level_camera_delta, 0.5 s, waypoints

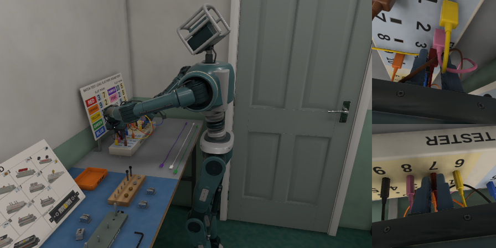R -284 643 1665, -55 83 0, 0 0 -100, 10. L -393 636 1474, 9 89 45, -98 -1 20, 22. Base. Camera 711, 0 36 93, 100 0 0

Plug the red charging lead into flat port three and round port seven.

R500500500500500499490 L502498506467500507500 B500500500
